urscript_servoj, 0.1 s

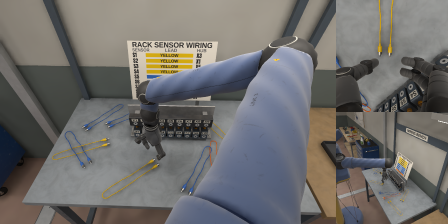R joints 95 37 -120 109 -63 -5 125, 682 -200 73, -1 0 -100, 82 57 -1, 54, tips 0 -46 173, 15 31 160, -15 31 160. Torso joints 855. Base. Camera 157 -264 853, 72 -1 -70, -2 -100 0
servoj([1.6591, 0.6429, -2.1031, 1.9087, -1.1010, -0.0860, 2.1865])
rq_move(165)
set_thumb([0.000, -0.046, 0.173])
set_index([0.015, 0.031, 0.160])
set_middle([-0.015, 0.031, 0.160])
set_torso([0.855])
set_base([0.000, 0.000, 0.0000])

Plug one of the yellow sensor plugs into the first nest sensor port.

servoj([1.6485, 0.6423, -2.1046, 1.8975, -1.0933, -0.0939, 2.1772])
rq_move(192)
set_thumb([0.000, -0.033, 0.159])
set_index([0.015, 0.025, 0.160])
set_middle([-0.015, 0.025, 0.160])
